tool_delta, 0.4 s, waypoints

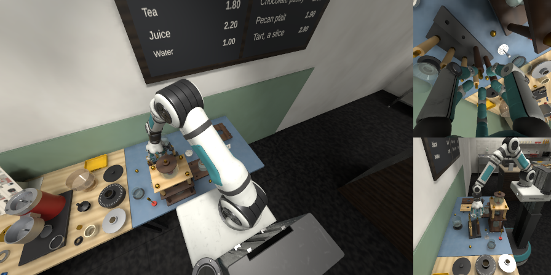R -320 772 451, -21 97 -10, -89 -23 -39, 37, tips 0 -27 147, 25 -8 146, 15 21 147, -16 22 147, -25 -8 147. Base. Head -25 52. Camera 972, 0 79 62, 100 0 0

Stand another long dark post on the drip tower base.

R500491539501500501501t500500500i500500500m500500499r500501499l500500500 B500501500
